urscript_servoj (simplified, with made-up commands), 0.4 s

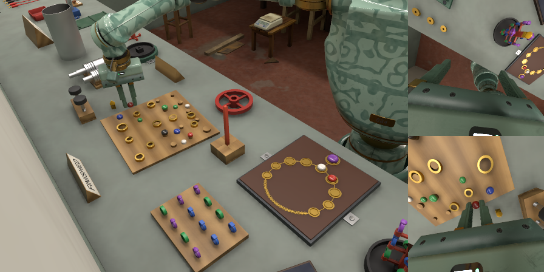R joints 96 80 -94 71 122 -99 -29, 446 -617 902, 0 0 -100, 77 -63 0, 17. L joints 120 51 -90 108 152 -127 104, 458 242 1087, 0 0 -100, 0 -100 0, 110. Torso joints 275. Base. Camera 944 49 1450, -58 -47 -66, -57 82 -8
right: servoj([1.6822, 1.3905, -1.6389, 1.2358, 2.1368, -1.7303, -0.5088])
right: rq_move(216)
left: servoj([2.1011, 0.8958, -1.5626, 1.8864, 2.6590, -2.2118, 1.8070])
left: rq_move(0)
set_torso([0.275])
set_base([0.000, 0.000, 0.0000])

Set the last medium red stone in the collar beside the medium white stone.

right: servoj([1.7532, 1.5324, -1.5822, 1.6556, 2.1801, -1.8975, -0.1921])
right: rq_move(230)
set_base([0.000, 0.000, 0.0001])
